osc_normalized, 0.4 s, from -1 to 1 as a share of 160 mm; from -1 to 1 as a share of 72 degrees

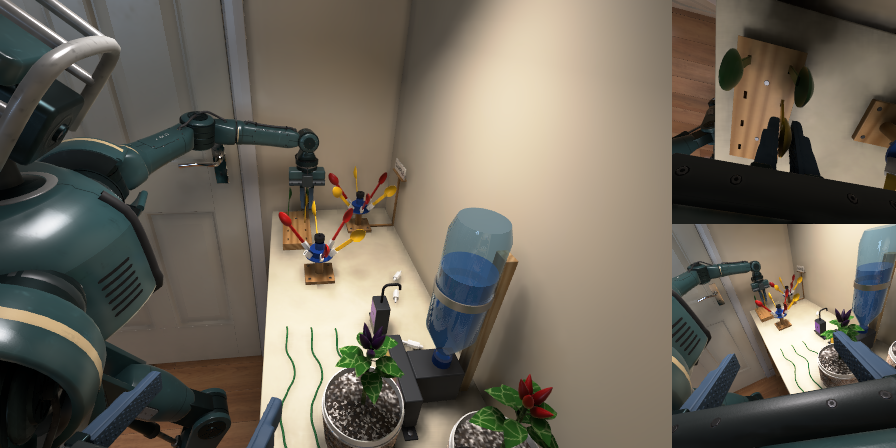R 238 -285 318, 51 83 -24, 85 -52 2, 110. L 530 465 93, -3 -5 -100, 98 -21 -2, 13. Base. Camera 277 -488 619, 30 80 -52, 94 -33 4

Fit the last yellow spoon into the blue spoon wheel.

[0.000, 0.000, 0.000, 0.000, 0.000, 0.000, -1.00, 0.004, 0.004, 0.012, 0.000, 0.000, 0.000, 0.85, 0.000, 0.000, 0.000]
